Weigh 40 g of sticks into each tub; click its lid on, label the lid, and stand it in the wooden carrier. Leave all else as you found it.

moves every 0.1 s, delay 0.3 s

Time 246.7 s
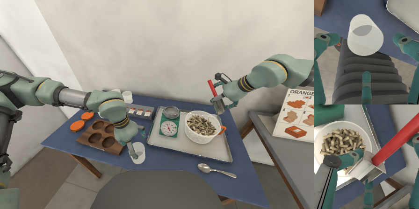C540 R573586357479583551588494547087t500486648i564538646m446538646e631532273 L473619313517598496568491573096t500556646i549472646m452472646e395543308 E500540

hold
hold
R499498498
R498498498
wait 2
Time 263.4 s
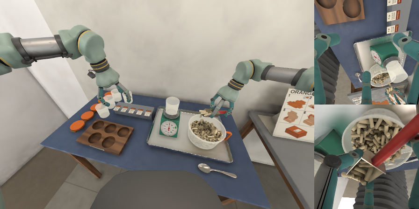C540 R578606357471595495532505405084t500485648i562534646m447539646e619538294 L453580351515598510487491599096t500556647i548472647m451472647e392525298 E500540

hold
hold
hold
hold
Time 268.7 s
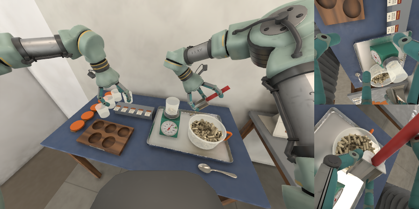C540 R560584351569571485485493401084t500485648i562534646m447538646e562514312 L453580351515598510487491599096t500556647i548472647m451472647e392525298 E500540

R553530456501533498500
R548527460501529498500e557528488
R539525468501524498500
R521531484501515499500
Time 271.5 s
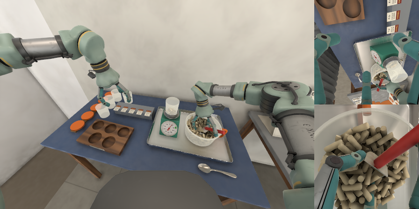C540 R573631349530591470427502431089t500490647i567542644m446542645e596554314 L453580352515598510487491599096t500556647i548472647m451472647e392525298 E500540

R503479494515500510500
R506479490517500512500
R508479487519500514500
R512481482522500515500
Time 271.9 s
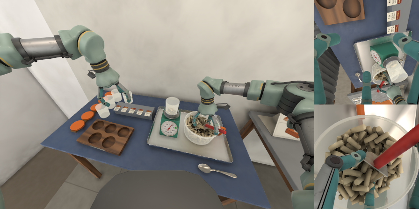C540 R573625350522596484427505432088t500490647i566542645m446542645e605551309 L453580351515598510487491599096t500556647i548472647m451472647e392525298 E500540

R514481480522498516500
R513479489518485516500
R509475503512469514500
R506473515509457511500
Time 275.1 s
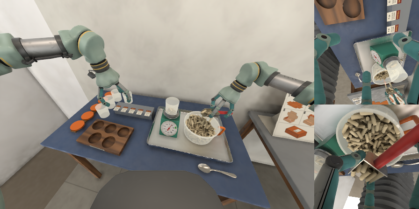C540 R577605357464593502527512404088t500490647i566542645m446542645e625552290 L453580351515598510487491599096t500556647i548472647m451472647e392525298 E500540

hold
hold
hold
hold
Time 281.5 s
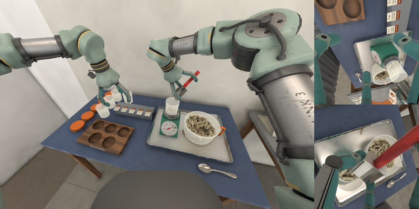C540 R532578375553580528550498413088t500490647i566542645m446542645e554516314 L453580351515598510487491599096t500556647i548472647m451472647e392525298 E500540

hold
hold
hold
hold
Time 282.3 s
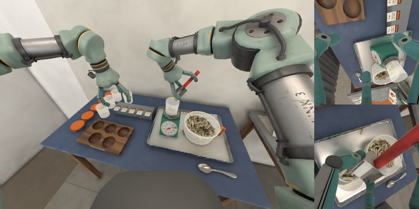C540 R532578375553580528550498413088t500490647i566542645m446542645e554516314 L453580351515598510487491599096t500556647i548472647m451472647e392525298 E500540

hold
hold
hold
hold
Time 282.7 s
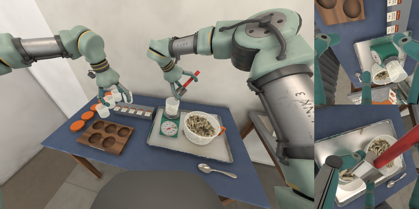C540 R532578375553580528550498413088t500490647i566542645m446542645e554516314 L453580351515598510487491599096t500556647i548472647m451472647e392525298 E500540

hold
hold
hold
hold
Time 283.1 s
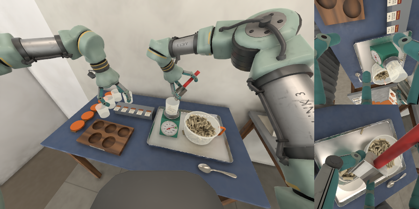C540 R532578375553580528550498413088t500490647i566542645m446542645e554516314 L453580351515598510487491599096t500556647i548472647m451472647e392525298 E500540

hold
hold
hold
hold
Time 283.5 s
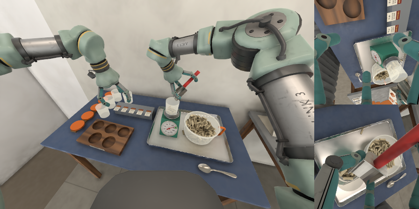C540 R532578375553580528550498413088t500490647i566542645m446542645e554516314 L453580351515598510487491599096t500556647i548472647m451472647e392525298 E500540

hold
hold
hold
hold
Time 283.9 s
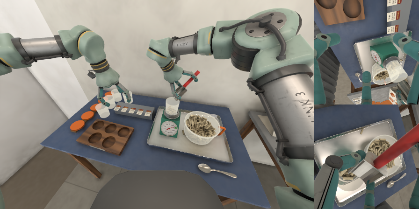C540 R532578375553580528550498413088t500490647i566542645m446542645e554516314 L453580351515598510487491599096t500556647i548472647m451472647e392525298 E500540

hold
hold
hold
R502481499499500504500
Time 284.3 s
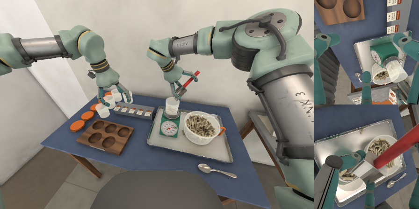C540 R532578375553580528550498413088t500490647i566542645m446542645e554516314 L453580351515598510487491599096t500556647i548472647m451472647e392525298 E500540

R503467498497499507500
R509467498495491512500
R515483496493481515500
R519502496492471517500
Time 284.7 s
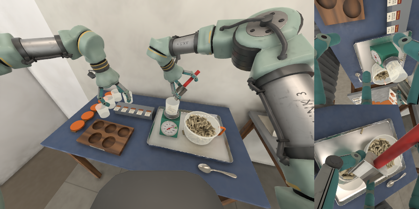C540 R532576375552581528550498413088t500490647i566542645m446542645e554516313 L453581351515598510487491599096t500556647i548472647m451472647e392525298 E500540

R520513496490466517500
R519521497489464516500
R518525497488463514500
R518529497489463511500
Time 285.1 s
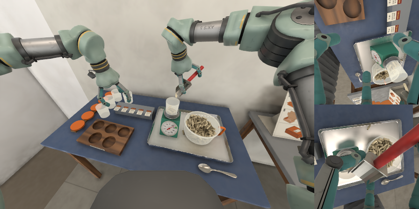C540 R535571375530590530568501427088t500490647i566542645m446542645e568513311 L454580351515598511487491599096t500556647i548472647m451472647e392525298 E500540

R518531496490463509500
R518532496494463506500
R518531496498464503500
R518531495504464501500
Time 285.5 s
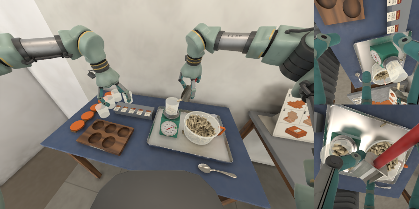C540 R540580374504597524592506462088t500490647i566542645m446542645e587522309 L453580351515598510487491599096t500556647i548472647m451472647e392525298 E500540

R518531495509464500500
R518533495516463501500
R518532495522464503500
R517529494528467506500
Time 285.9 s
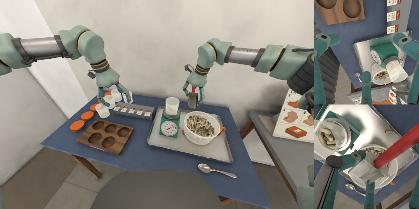C540 R546591373490597521600509504088t500490647i566542645m446542645e598531308 L453580351515598510487491599096t500556647i548472647m451472647e392525298 E500540

R515527493530473509500
R512531489522483507500
R509540484512492504500
R506545482
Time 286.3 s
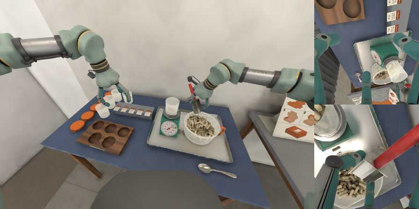C540 R551602372474589539589506546088t500490647i566542645m446542645e614543300 L453580351515598510487491599096t500556647i548472647m451472647e392525298 E500540

R506546481
R506538482
R506531483
R506526483
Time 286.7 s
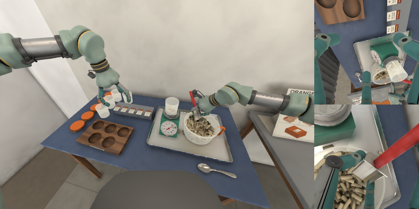C540 R554616368466581548583502556088t500490647i566542645m446542645e624555291 L453580352515598511487491599096t500556647i548472647m451472647e392525298 E500540

R506524484500500501500
R506519483501500501500
R507513483502500501500
R506506484500500500500
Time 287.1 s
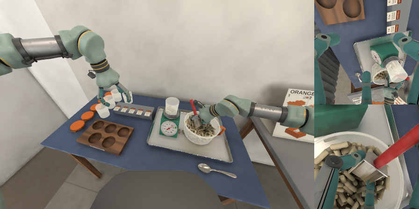C540 R557627363465580548583502556088t500490647i566542645m446542645e627562288 L453580352515598510487491599096t500556647i548472647m451472647e392525298 E500540

R507501485495500499500
R506497485491500497500
R506495485488500495500
R505493486486501494500e493482511 Le502501502
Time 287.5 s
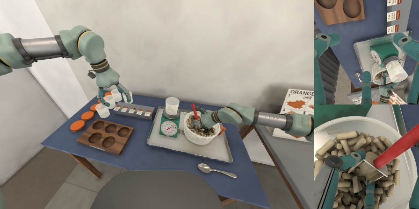C540 R559631358465580549583502556088t500489647i567541645m447541645e630565284 L453580352515598510487491599096t500556647i548472647m451472647e392525298 E500540

R503489489484501494500
R501485494484501494500
R500483499483500493500
R498483504480500492500
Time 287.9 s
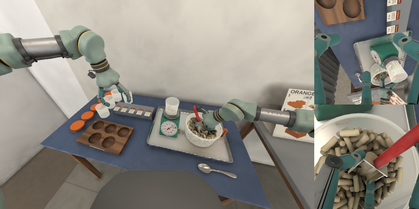C540 R560630353469587538583505555088t500489647i567541645m447541645e630561284 L453580351515598510487491599096t500556647i548472647m451472647e392525298 E500540

R496482509477500491500
R494482513474500489500
R493483515472500488500
R492485517472499488500
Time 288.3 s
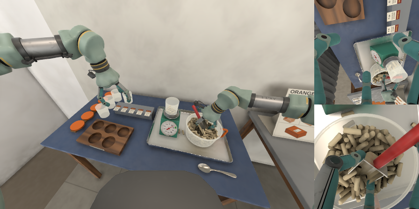C540 R561625353477595519584510553088t500489647i567541645m446541645e625554291 L453580352515598511487491599096t500556647i548472647m451472647e392525298 E500540

R491488518472500489500
R492488517474504491500
R500482512480518494500
R509475505487533497500
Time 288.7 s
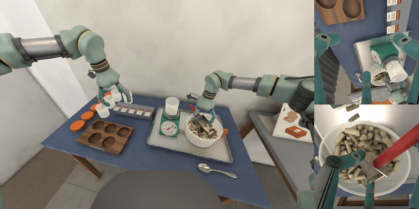C540 R559621357490599487585516550088t500489647i566541645m446541645e608546306 L453580351515598510487491599096t500556647i548472647m451472647e392525298 E500540

R518472499492545498500
R521473496494549499500
R521478496496550500500
R520484497498549500500
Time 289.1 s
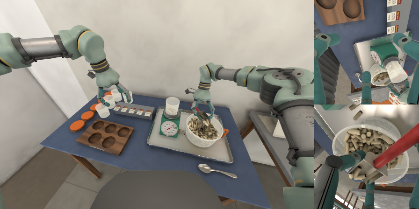C540 R560615360490594466595519524088t500489647i566541645m446541645e591544315 L453581351515598510487492599096t500556647i548472647m451472647e392525297 E500540

R519490497499549500500
R520493496500550500500
R520495494499550502500
R520495492499550503500e541507464
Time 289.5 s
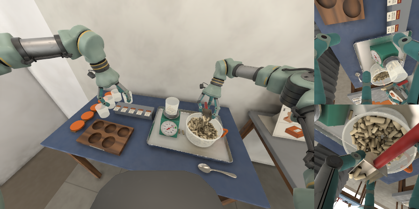C540 R566608360472592474593519467088t500489647i566541645m446541645e602543309 L453580351515598511487491599096t500556647i548472647m451472647e392525298 E500540

R520496490498550504500e538505462
R518495490498547504500e533505464
R512496492498533503500
hold
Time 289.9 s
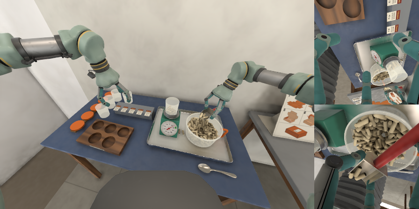C540 R572606359460591493559520421088t500489647i567541645m446541645e617546298 L453580351515598510487491599096t500556647i548472647m451472647e392525298 E500540

hold
hold
R499499499
hold
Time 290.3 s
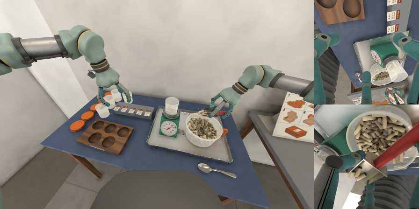C540 R576606358457590507526520405088t500489647i567541645m446541645e626547288 L453580352515598511487491599096t500556647i548472647m451472647e391525298 E500540

hold
R499498498
hold
hold
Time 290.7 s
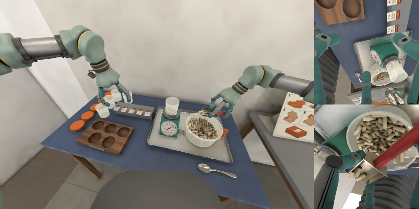C540 R576606358457590506526519405088t500489647i567541645m446541645e626547287 L453580351515598510487491599096t500556647i548472647m451472647e392525298 E500540

R497497500
R488493505500499499500
R477488511500498499500
R464483519501497499500
R455479524501496500500
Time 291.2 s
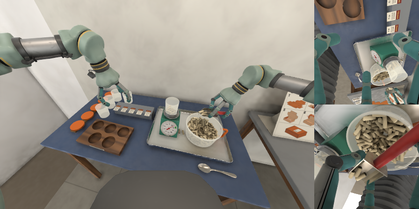C540 R576606358457590506526519405088t500489647i567541645m446541645e626547287 L453580352515598510487491599096t500556647i548472647m451472647e392525298 E500540

R450477527500495500500
R449476527500495500500
R449476528500495500500
R450476527501495500500
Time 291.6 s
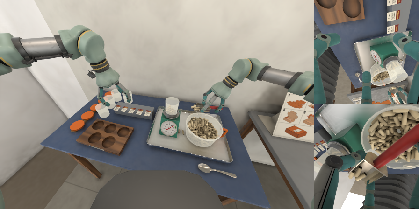C540 R564600364457590505530520407088t500489647i567541645m446541645e620544295 L453580352515598510487491599096t500556647i548472647m451472647e392525298 E500540

R455478524501496500500
R462481519502496497500
R470483512505495487500
R476484504509494475500
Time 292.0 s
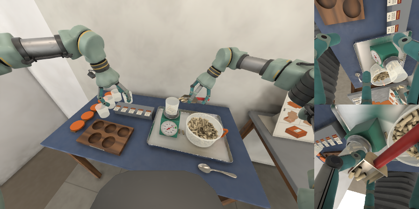C540 R549594373457590502535519408088t500489647i567541645m446541645e605540307 L453580351515598510487491599096t500556647i548472647m451472647e392525298 E500540

R481484498512495465500
R484484495514497461500
R486484494515499461500
R488485494514500464500
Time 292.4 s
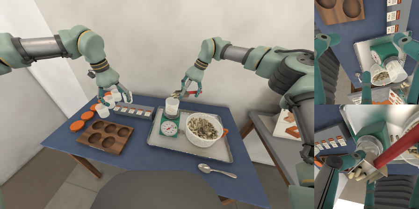C540 R537588378473596506544518412088t500489647i567541645m446541645e590534313 L453580351515598510487491599096t500556647i548472647m451472647e392525298 E500540

R491487495512500468500
R493489496510500473500
R494491496508500478500
R493492495507500481500
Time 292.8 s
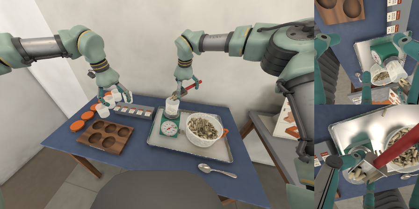C540 R534583378516596522552511415088t500489647i566541645m446541645e575519313 L453580351515598511487491599096t500556647i548472647m451472647e392525298 E500540

R492492495507500482500
R491492495507500483500
R494494496505500488500
R497496497
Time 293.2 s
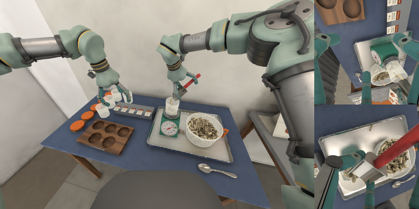C540 R532580377541586531554505416088t500489647i566541645m446541645e560513311 L453580351515598510487491599096t500556647i548472647m451472647e392525298 E500540

hold
hold
hold
hold
